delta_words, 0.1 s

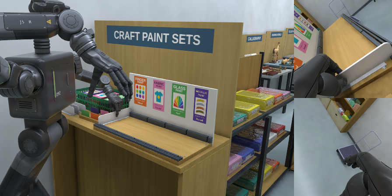R -107 207 794, 0 100 0, 98 0 -18, 96, tips 15 -12 123, 21 106 124, 4 106 125, -13 107 122, -28 104 102. L -187 556 1650, 7 99 -8, -73 11 68, 0, tips 15 -49 121, 16 -60 126, 7 -45 63, -10 -43 56, -22 -42 51. Base. Camera 613, 0 26 97, 100 -2 0

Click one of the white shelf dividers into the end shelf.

R right 2 tipaway 0 L right 2 down 22 near 4 tipleft 1t509457465i514555457m500501500r500500500l500500500
